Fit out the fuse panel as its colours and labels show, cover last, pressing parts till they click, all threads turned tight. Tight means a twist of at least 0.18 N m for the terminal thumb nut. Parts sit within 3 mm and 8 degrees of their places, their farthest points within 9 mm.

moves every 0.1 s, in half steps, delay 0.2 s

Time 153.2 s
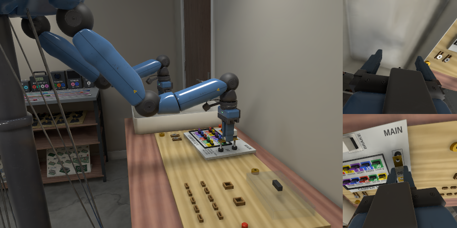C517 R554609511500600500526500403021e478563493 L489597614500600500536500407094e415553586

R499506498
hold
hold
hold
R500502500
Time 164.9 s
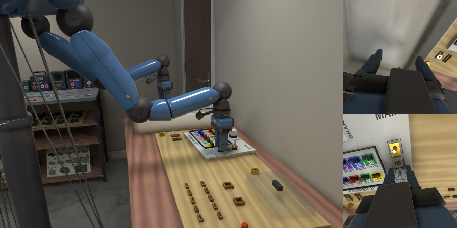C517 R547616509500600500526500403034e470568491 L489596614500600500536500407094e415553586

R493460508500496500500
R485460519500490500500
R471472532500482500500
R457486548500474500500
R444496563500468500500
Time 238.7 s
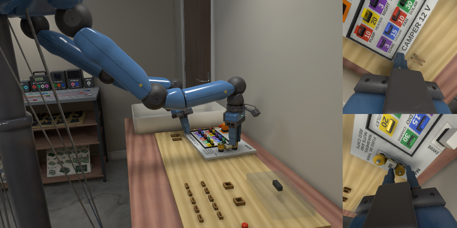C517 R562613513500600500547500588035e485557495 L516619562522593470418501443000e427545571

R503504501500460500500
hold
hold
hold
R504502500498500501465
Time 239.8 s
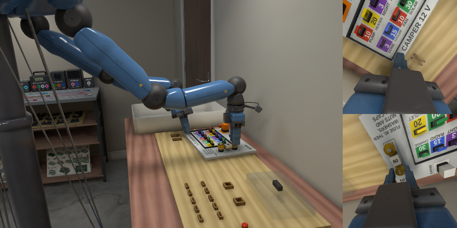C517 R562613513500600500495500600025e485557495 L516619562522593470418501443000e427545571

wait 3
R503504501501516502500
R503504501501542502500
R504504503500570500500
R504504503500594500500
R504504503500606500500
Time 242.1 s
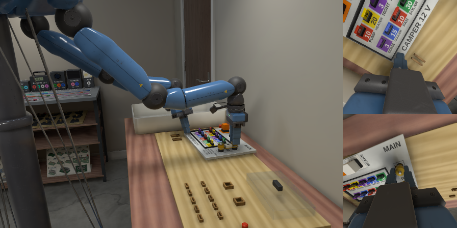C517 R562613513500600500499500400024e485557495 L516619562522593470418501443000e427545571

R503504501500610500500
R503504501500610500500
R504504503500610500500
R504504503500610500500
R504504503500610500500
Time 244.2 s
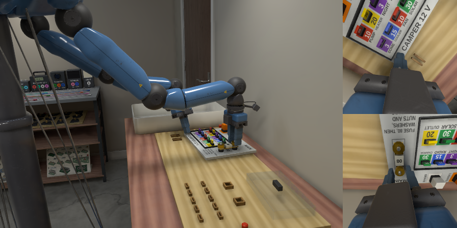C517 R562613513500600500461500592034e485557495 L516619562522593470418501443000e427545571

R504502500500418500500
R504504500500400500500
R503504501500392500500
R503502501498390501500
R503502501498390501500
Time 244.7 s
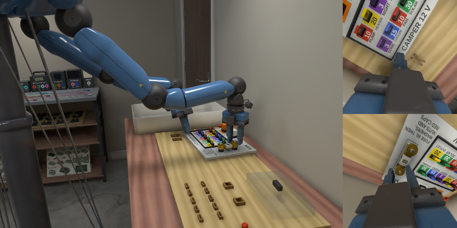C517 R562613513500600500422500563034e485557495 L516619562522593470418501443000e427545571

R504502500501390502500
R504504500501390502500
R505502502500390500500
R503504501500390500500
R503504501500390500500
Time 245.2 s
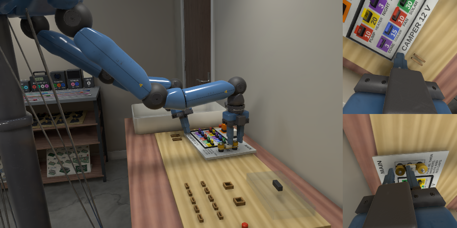C517 R562613513500600500411500455034e485557495 L516619562522593470418501443000e427545571

R503502501500390500500
R503502501500390500500
R503504501498390501500
R504504500498390501500
R505502502500390500500
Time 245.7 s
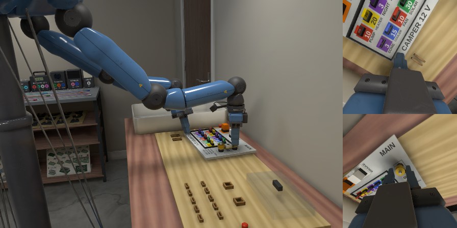C517 R562613513500600500484500401034e485557495 L516619562522593470418501443000e427545571

R503502501500392500500
R503502501500390500500
R503502501500390500500
R504502500498390501500
R504504500498390501500
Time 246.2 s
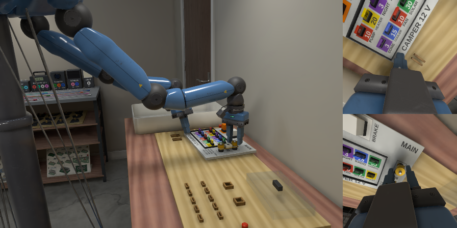C517 R562613513500600500577500436034e485557495 L516619562522593470418501443000e427545571

R504504503500390500500
R503504501500392500500
R503502501500392500500
R504502500500390500500
R504504500498390501500
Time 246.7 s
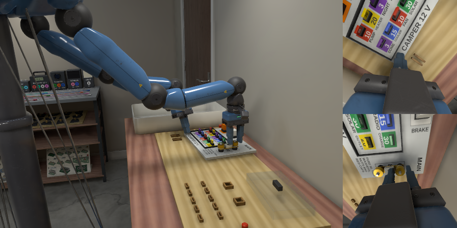C517 R562613513500600500590500544034e485557495 L516619562522593470418501443000e427545571

R503502501498394501500
R504502503501408502500
R503504501501428502500
R504504500500460500500
hold
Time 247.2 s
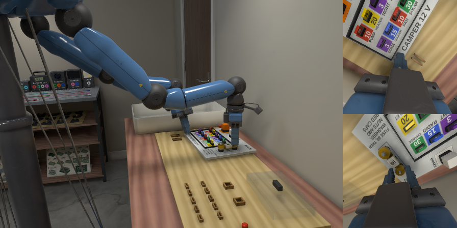C517 R562613513500600500513500599034e485557495 L516619562522593470418501443000e427545571

hold
R503502501500500500466
hold
hold
hold
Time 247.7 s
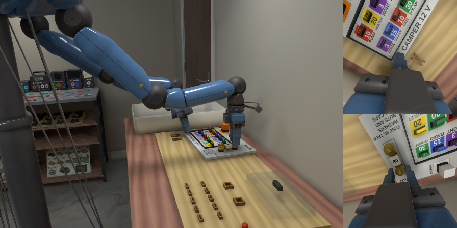C517 R562613513500600500495500600034e485557495 L516619562522593470418501443000e427545571

hold
hold
hold
hold
R504504503500506500500
R504504503500528500500
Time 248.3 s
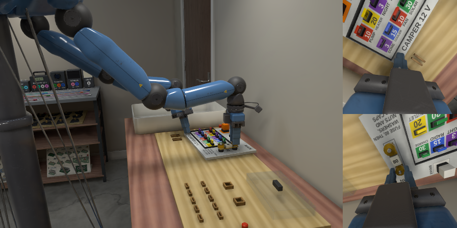C517 R562613513500600500495500600026e485557495 L516619562522593470418501443000e427545571

R503504501501556502500
R503504501501582502500
R503504501500600500500
R504504503500608500500
R504504503500610500500
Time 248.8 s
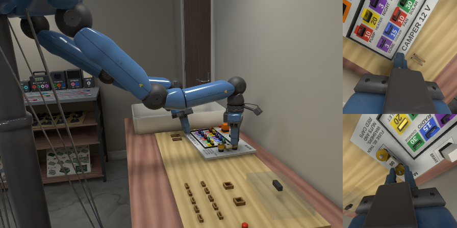C517 R562613513500600500543500590026e485557495 L516619562522593470418501443000e427545571

R504504503500610500500
R503504501501610502500
R503504501501610502500
R503504501500610500500
R503504501500610500500
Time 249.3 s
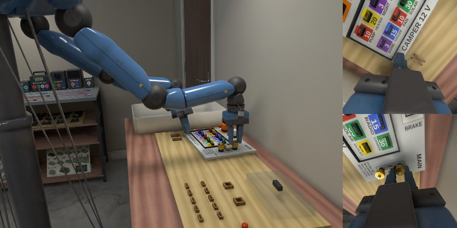C517 R562613513500600500600500509026e485557495 L516619562522593470418501443000e427545571

R503504501500610500500
R503504501500610500500
R503504501501610502500
R503504501500610500500
R503504501500610500500
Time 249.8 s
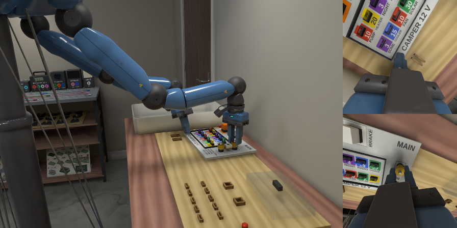C517 R562613513500600500558500418026e485557495 L516619562522593470418501443000e427545571

R504504503501610502500
R504504503501610502500
R503504501500610500500
R503504501500610500500
R503504501500610500500
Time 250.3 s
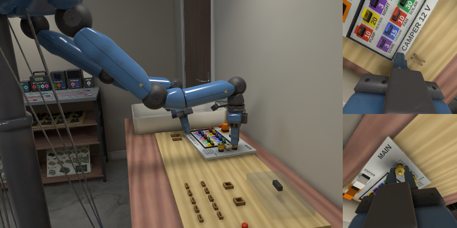C517 R562613513500600500458500409026e485557495 L516619562522593470418501443000e427545571

R504504503500610500500
R504504503500610500500
R504504503500608500500
R504504503500608500500
R503504501500610500500
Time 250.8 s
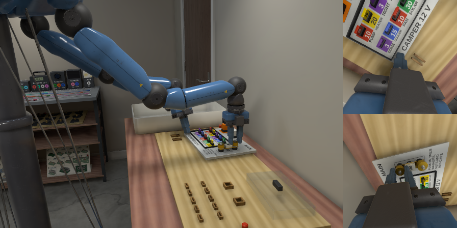C517 R562613513500600500400500491026e485557495 L516619562522593470418501443000e427545571

R503504501500610500500
R504504503500608500500
R504504503500592500500
R504504503500570500500
R504504503500540500500
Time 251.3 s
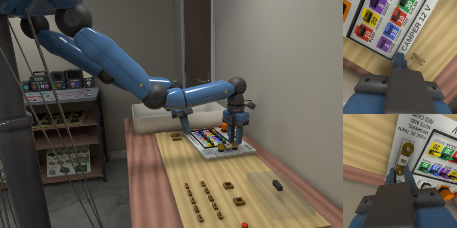C517 R562613513500600500440500580026e485557495 L516619562522593470418501443000e427545571

hold
hold
R504504503500500500510
R504504503500500500509
hold
hold
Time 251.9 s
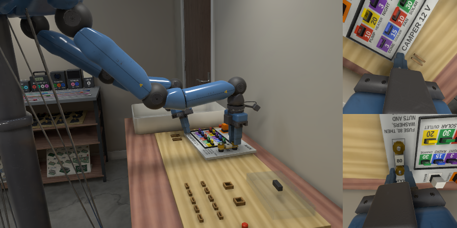C517 R562613513500600500462500592026e485557495 L516619562522593470418501443000e427545571

hold
R504502500
R504502498500494500500
R504502500500472500500
R503502501500444500500
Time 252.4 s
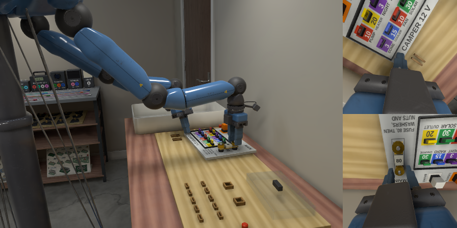C517 R562613513500600500461500592035e485557495 L516619562522593470418501443000e427545571

R504502500500418500500
R504504500500400500500
R504502500500392500500
R503502501500390500500
R503504501500390500500
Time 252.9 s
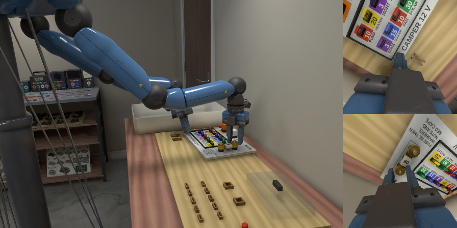C517 R562613513500600500411500546035e485557495 L516619562522593470418501443000e427545571

R503504501500390500500
R503502501498390501500
R505502502498390501500
R505502502500390500500
R503504501501390502500
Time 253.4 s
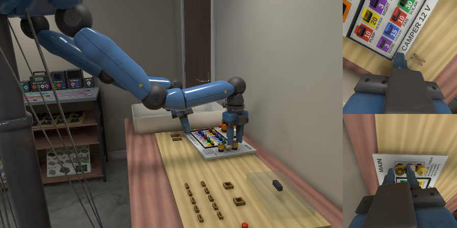C517 R562613513500600500416500446035e485557495 L516619562522593470418501443000e427545571

R503504501501390502500
R504502500500390500500
R503502501500392500500
R503504501500392500500
R503504501500390500500
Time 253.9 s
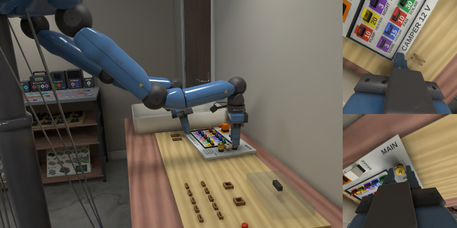C517 R562613513500600500505500400035e485557495 L516619562522593470418501443000e427545571

R503502501498390501500
R504502500498390501500
R504502500500390500500
R503504501500390500500
R503504501500390500500
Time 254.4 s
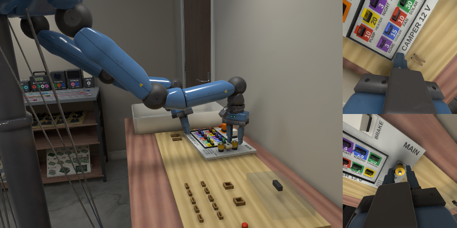C517 R562613513500600500589500454035e485557495 L516619562522593470418501443000e427545571

R503502501500390500500
R503502501500390500500
R504504503500392500500
R505504502500392500500
R504502500500390500500
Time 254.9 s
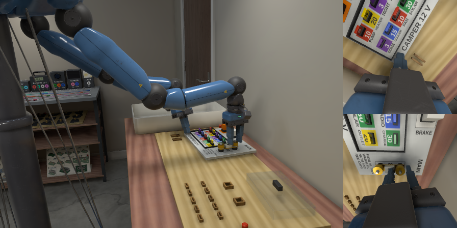C517 R562613513500600500590500545035e485557495 L516619562522593470418501443000e427545571

R504502500500392500500
R503502501500408500500
R503502501500430500500
R503504501498460501500
hold
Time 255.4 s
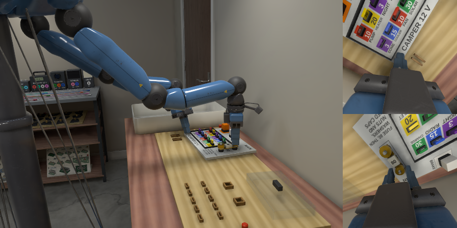C517 R562613513500600500506500600035e485557495 L516619562522593470418501443000e427545571

hold
hold
R503502501500500500465
hold
hold
hold
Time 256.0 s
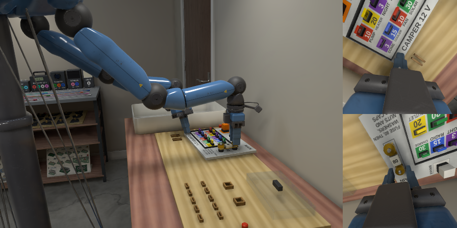C517 R562613513500600500495500600035e485557495 L516619562522593470418501443000e427545571

hold
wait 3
R505504502501516502500
R505504502501542502500
R505504502502570499500
R505504502502594499500
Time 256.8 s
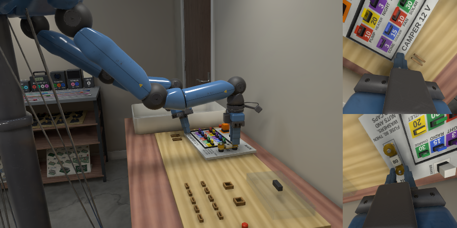C517 R562613513500600500500500600025e485557495 L516619562522593470418501443000e427545571

R505504502500606500500
R504504500500610500500
R504504500500612500500
R503504501500612500500
R504504503500610500500
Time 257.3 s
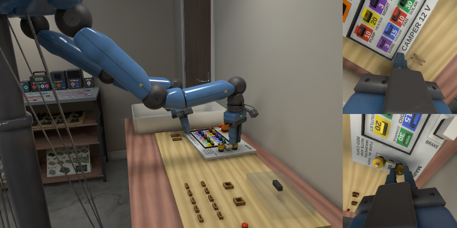C517 R562613513500600500575500566025e485557495 L516619562522593470418501443000e427545571

R503504501500608500500
R503504501500610500500
R503504501500610500500
R503504501500610500500
R503504501500610500500
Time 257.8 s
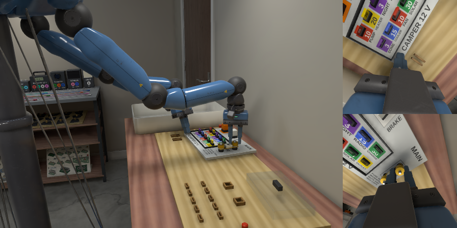C517 R562613513500600500595500467025e485557495 L516619562522593470418501443000e427545571

R503504501500610500500
R503504501500610500500
R503504501500610500500
R503504501500610500500
R503504501500610500500
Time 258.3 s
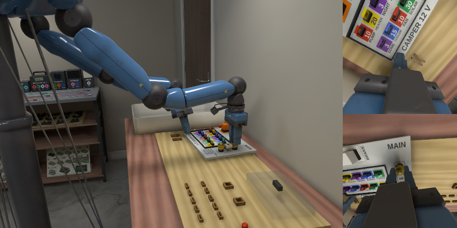C517 R562613513500600500530500404025e485557495 L516619562522593470418501443000e427545571

R503504501500610500500
R503504501501610502500
R503504501501610502500
R504504503500610500500
R504504503500610500500
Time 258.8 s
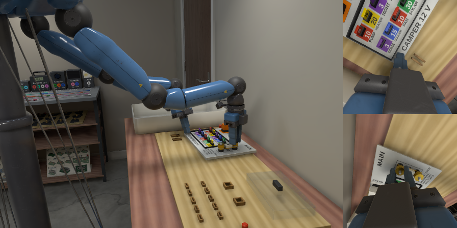C517 R562613513500600500425500434025e485557495 L516619562522593470418501443000e427545571

R504504503500610500500
R504504503500610500500
R504504503500610500500
R504504503500608500500
R504504503500600500500
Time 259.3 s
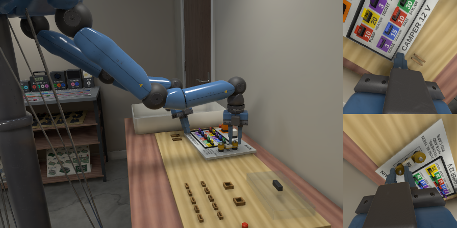C517 R562613512500600500405500532025e485557495 L516619562522593470418501443000e427545571

R504504503500582500500
R504504503500556500500
R504504503500526500500
hold
hold
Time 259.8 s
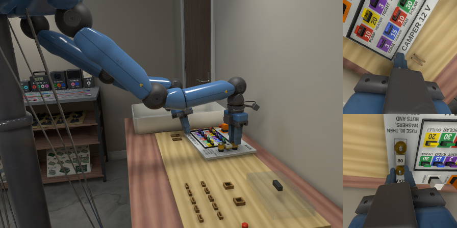C517 R562613513500600500459500591025e485557495 L516619562522593470418501443000e427545571

R504504503500498500510
hold
hold
hold
R504502500500496500500
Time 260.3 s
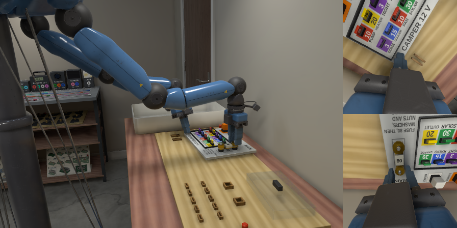C517 R562613513500600500461500592035e485557495 L516619562522593470418501443000e427545571

R504502500500472500500
R504502500500444500500
R503502501500416500500
R503504501500398500500
R503504501500392500500
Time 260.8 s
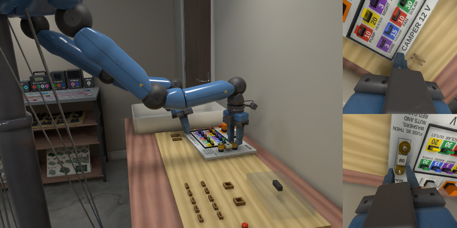C517 R562613513500600500436500577035e485557495 L516619562522593470418501443000e427545571

R504502500500392500500
R504502500501390502500
R504502500501390502500
R503502501500390500500
R503504501500390500500
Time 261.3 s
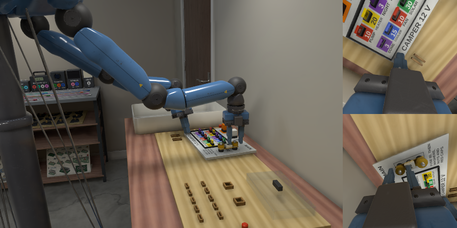C517 R562613513500600500400500495035e485557495 L516619562522593470418501443000e427545571

R503504501498390501500
R504502500500390500500
R503502501500390500500
R503502501500390500500
R503504501500390500500
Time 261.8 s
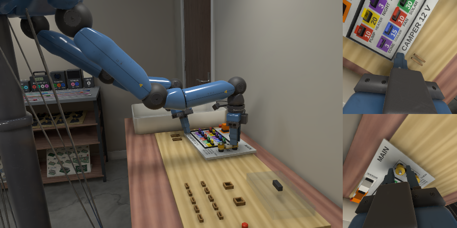C517 R562613513500600500464500407035e485557495 L516619562522593470418501443000e427545571

R504502500500392500500
R504502500498392501500
R505502502498390501500
R504504503500390500500
R503504501500390500500
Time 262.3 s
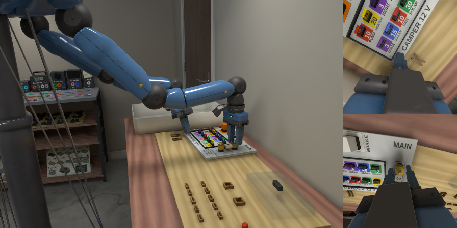C517 R562613513500600500562500421035e485557495 L516619562522593470418501443000e427545571

R502504499500390500500
R503502501500390500500
R503502501500390500500
R504502503498390501500
R504502500498390501500
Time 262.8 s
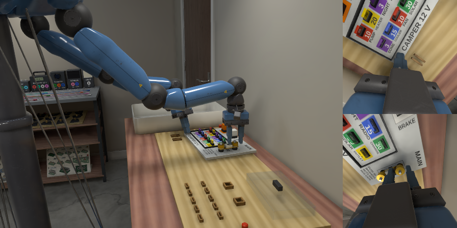C517 R562613513500600500599500514035e485557495 L516619562522593470418501443000e427545571

R504502500500390500500
R503504501500392500500
R503504501500394500500
R503502501500408500500
R503502501500430500500
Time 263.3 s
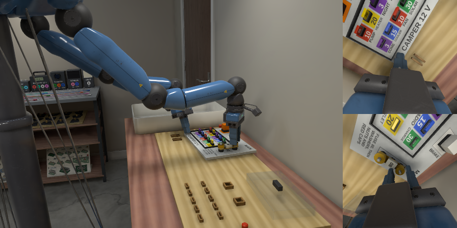C517 R562613513500600500538500593035e485557495 L516619562522593470418501443000e427545571

R503504501501460502500
hold
R504502500
hold
R505502502498500501465
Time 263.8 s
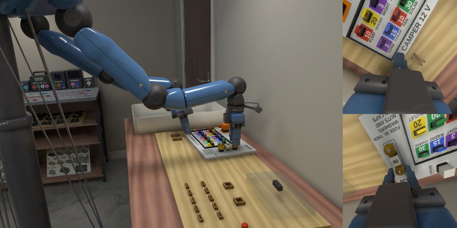C517 R562613513500600501495499600035e485557495 L516619562522593470418501443000e427545571

hold
R503504501500500500500
hold
hold
hold
R503504501500504500500
